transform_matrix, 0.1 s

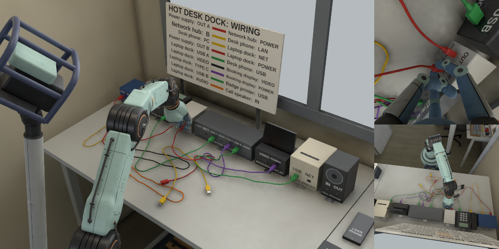R 637 242 46, 37 6 -93, 93 -4 36, 18, tips 0 28 102, 12 -1 147, -11 -1 146. Base. Camera -497 -860 1179, 59 56 -58, 65 -76 -7
matrix: 0.011 0.931 0.366 0.637 0.997 -0.036 0.063 0.242 0.072 0.364 -0.929 0.046; gripper: 0.018; thumb: 0.000 0.028 0.102; index: 0.012 -0.001 0.147; middle: -0.011 -0.001 0.146
base: 0.000 0.000 0.000

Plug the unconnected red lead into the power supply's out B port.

matrix: 0.010 0.930 0.367 0.639 1.000 -0.003 -0.020 0.243 -0.018 0.367 -0.930 0.045; gripper: 0.015; thumb: 0.000 0.029 0.103; index: -0.009 0.000 0.138; middle: 0.009 0.000 0.137
